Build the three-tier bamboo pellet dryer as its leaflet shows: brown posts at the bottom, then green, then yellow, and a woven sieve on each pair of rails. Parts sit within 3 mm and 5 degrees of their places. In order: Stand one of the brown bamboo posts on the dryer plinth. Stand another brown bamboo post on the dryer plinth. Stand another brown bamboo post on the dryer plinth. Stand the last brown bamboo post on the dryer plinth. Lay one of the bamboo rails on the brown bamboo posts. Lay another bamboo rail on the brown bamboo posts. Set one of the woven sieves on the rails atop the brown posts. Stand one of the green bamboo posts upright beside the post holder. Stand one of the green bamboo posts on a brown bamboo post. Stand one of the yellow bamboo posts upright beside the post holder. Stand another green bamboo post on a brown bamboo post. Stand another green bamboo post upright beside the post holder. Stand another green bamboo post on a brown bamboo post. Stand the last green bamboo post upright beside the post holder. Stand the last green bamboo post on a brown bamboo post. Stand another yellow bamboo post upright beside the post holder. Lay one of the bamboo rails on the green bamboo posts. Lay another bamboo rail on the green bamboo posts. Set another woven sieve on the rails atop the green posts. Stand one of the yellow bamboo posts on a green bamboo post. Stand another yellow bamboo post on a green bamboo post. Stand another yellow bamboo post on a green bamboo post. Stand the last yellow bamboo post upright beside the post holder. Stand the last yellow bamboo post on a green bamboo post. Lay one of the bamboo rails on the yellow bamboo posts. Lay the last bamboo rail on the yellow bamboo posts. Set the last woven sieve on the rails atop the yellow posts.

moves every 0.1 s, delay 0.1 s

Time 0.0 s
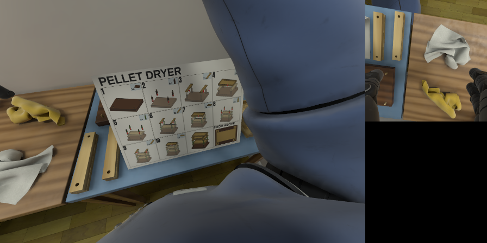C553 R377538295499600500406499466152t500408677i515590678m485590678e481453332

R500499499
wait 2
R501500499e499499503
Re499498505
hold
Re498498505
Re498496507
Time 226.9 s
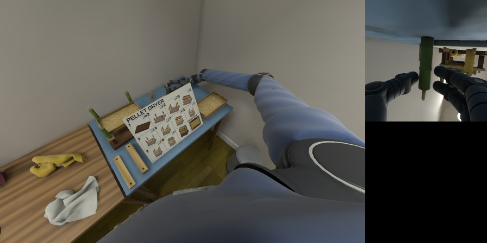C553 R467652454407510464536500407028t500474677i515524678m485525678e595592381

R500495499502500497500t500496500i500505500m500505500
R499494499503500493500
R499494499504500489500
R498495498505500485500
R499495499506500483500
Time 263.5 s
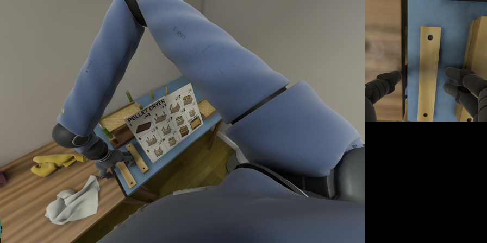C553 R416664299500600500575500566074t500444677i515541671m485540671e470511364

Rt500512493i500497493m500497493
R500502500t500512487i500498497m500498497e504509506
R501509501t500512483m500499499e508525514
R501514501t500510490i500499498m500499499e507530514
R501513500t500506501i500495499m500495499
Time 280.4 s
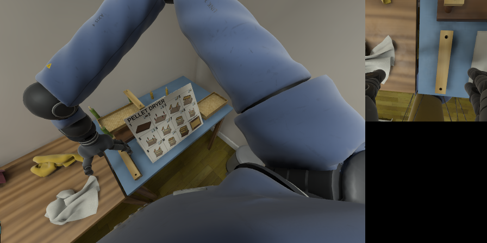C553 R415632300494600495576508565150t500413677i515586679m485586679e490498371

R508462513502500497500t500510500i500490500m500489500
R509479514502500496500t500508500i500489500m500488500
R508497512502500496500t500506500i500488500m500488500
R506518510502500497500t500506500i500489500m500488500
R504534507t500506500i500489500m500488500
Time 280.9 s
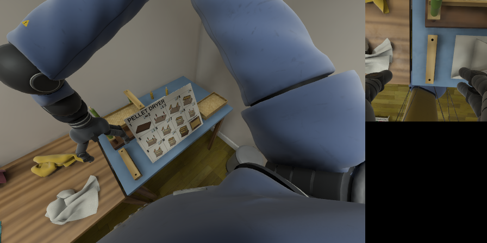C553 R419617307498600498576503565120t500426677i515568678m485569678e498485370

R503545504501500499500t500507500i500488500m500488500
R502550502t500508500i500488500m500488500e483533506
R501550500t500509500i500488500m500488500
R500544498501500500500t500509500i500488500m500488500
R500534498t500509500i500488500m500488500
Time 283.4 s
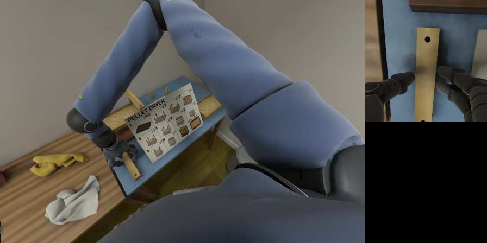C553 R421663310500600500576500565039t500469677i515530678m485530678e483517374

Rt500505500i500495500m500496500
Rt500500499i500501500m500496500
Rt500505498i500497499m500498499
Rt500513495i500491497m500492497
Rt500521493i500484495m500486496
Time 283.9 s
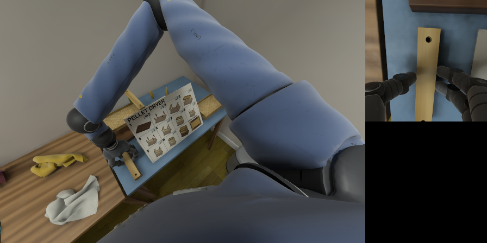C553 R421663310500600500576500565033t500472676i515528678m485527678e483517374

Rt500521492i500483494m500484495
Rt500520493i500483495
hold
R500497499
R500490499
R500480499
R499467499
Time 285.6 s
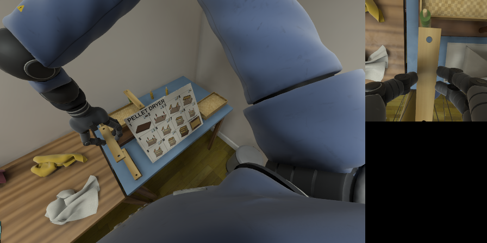C553 R416611318500600500576500565030t500474676i515527678m485527678e501481369

R467496543e492503499
R467499544501499500500e489506498
R468500544e487506497
R468500543501499501500e485507497
R469501542e482508496
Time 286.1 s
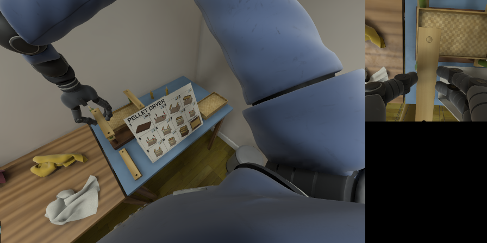C553 R399608341501600499575500567030t500474676i515527678m485527678e497481366

R473502538
R478503529
R486505519
R493506508
R498504502
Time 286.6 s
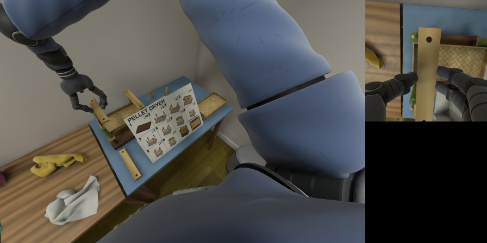C553 R386610360501600499574500567030t500474676i515527678m485527678e489485364

R500501499501499500500
hold
hold
R494500493501501500500
R488501487
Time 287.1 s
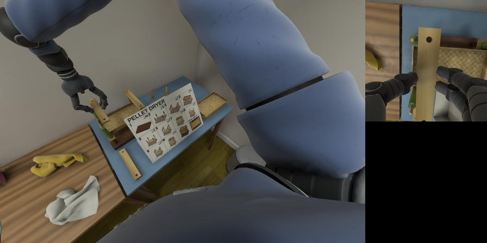C553 R385611360501600500574500568030t500474676i515527678m485527678e488486364

R486502485501500499500
R488503487
R493502492
R498500497
hold
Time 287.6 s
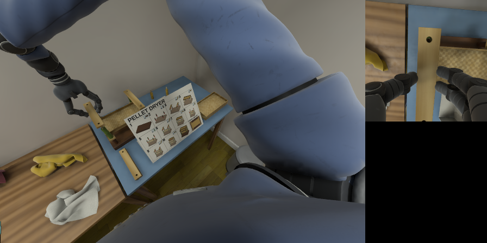C553 R380613355501600501574498567030t500474676i515527678m485527678e482487361

hold
R500500498
R500502498
R500503499
R500504499
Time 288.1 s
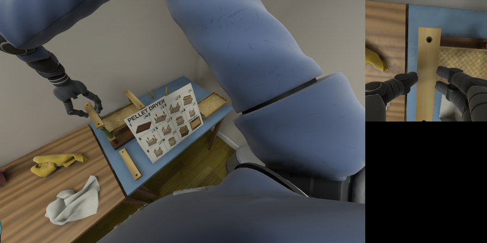C553 R380613355501600501574498567030t500474676i515527678m485527678e481488361

R500504499
R500504498
R501504499
R501504499
R500503499
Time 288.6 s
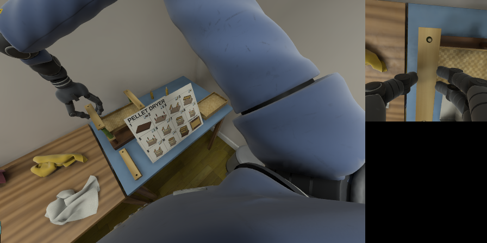C553 R380616355501600501574498567030t500474676i515527678m485527678e481489361

R500503499
R500504499
R500504499
R500504499
R500504499
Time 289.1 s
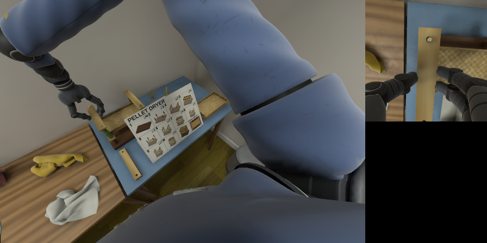C553 R380619355501600501574498567030t500474676i515527678m485527678e480491362

R500503498
hold
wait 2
R500500499t500509497i500491497m500491497
Rt500499500i500499500m500499500
Rt500499500i500501500m500502500
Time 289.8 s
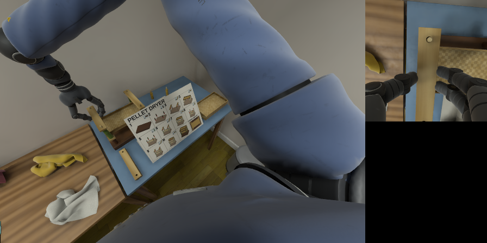C553 R380620355501600501574498567030t500474676i515527678m485527677e480492362

Rt500498500i500503500m500503500
Rt500497500i500504500m500504500
R500499499t500491500i500508500m500508500
Rt500491500
hold
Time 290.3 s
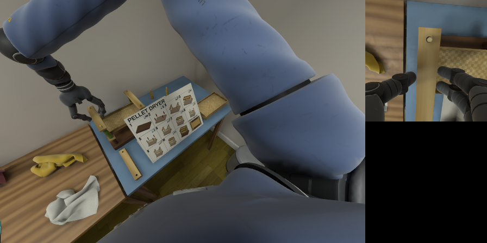C553 R380620355501600501574498567040t500469676i515531678m485531678e480492362

R500497498
R500489499
R502479500t500498500i500502500m500502500
R507467504501502500500
R514459509501504500500t500496500i500504500m500504500
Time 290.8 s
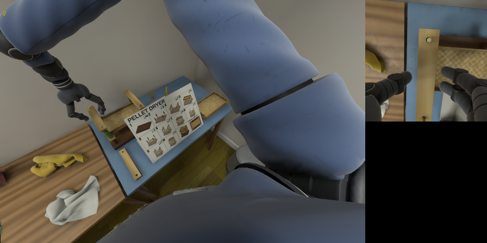C553 R380616355501600501574498567052t500462676i515537678m485537678e481489362

R524462516500507500500t500495500i500505500m500504500
R534471523499509500500i500504500
R540485527499511500500t500493500i500507500m500507500
R543495529500512499500t500497500i500504500m500504500e539498517
R544503529500512499500t500492500i500509500m500509500e538502517
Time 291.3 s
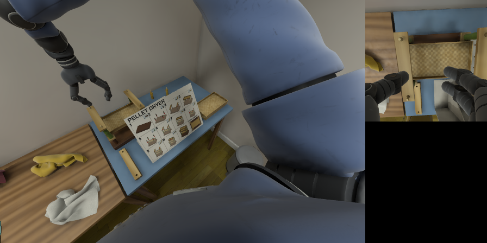C553 R394600365500600501583499556064t500456676i515542678m485542678e499480367

R542508528500511499500t500497500i500503500m500503500e538505517
R542511528500511500500t500490500i500510500m500510500
R541512528500511500500t500497500i500503500m500503500
R542513528500512499500t500490500i500510500m500511500
R541513528501512499500t500498500i500503500m500503500
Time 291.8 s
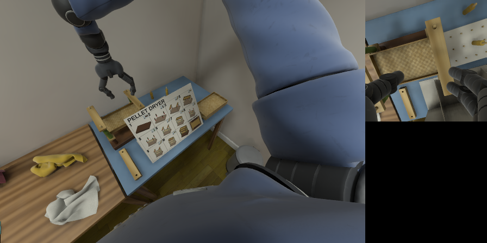C553 R418604382500600501593499537083t500446676i515552678m485552678e521483376

R541513527501511500500t500490500i500510500m500510500
R541513527500511500500t500497500i500503500m500502500e536511510
R542512528500512500500t500490500i500510500m500510500
R542512528501512499500t500498500i500502500m500502500
R542513528501511499500t500490500i500510500m500510500
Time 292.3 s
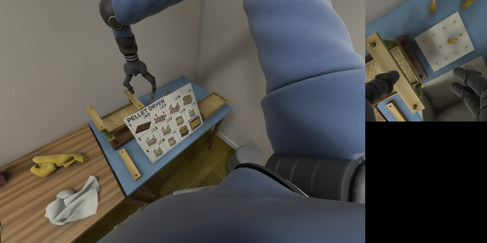C553 R440612398500600501599500515099t500438676i515560678m485560678e542488382

R541513528500511500500t500499500i500501500m500501500
R542513528500511500500t500490500i500509500m500509500e533513505
R542512528500512500500t500499500i500501500m500501500e531511503
R542512526501512500500t500490500i500509500m500509500
R543512524501511500500t500497501i500501500m500501500
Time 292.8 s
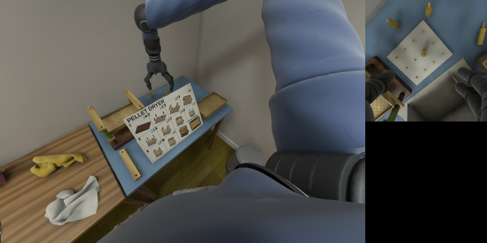C553 R463620414500600500600500493118t500429677i515569678m485569678e561495385

R545513522501512499500t500491500i500509500m500510500
R546513520500512499500t500496500i500502500m500502500
R548513517500512500500t500491500i500510500m500510500e535514498
R548512514501512500500t500497500i500502500m500502500e536510495
R550512510501512500500t500492500i500510500m500510500
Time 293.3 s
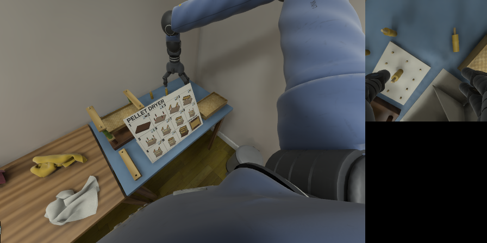C553 R488628427500600500596500471134t500420677i515576679m485576678e580502385

R550512506500513500500t500499500i500502500m500502500
R550512503500512499500t500494500i500508500m500508500
R550512500500512499500t500496500
R551511496500512500500e541511486
R551511494501511500500
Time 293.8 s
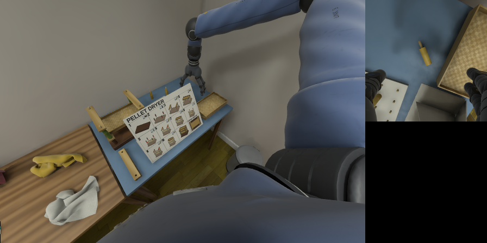C553 R516635431500600500586500449152t500412677i515587679m485587678e603508380

R551511492501511499500
R550512491500511499500
R549512492499511500500e540525482
R547512492500511500500e539528481
R538512493500509499500
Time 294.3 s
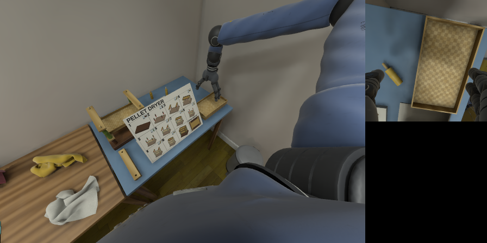C553 R544643428500600500574500432152t500410677i515588679m485588678e626516370

R527510495500506499500
R514510497500504499500
R505510498
R500505499
hold
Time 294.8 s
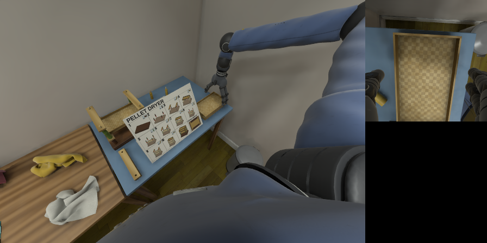C553 R557650426500600500566500425152t500410677i515588679m485588678e635523365

R500498498
hold
R499500499
R499507499
R499516499
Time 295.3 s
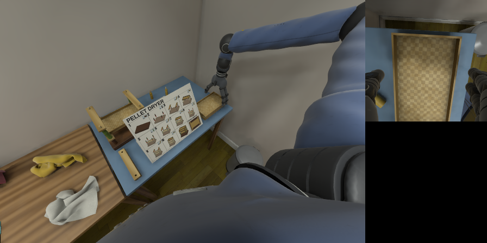C553 R557650426501600500566500425152t500410677i515588679m485588678e635523365

R500519498e500515503
R499515499t500503500i500498500m500497500e504521501
R500509499t500505500i500496500m500496500
R500503499m500496500
Rt500504499i500497499m500496499
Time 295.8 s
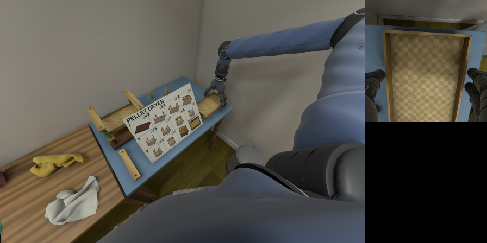C553 R557659426501600500566499425150t500413677i515586679m485586679e635530366

Ri500497499m500496499
Rt500503500i500497500m500496500
Rt500503500i500496500m500495500
Rt500504500i500495500m500495500
Rt500499500m500495500
Ri500496499m500501500
Rt500508502i500496501m500494501
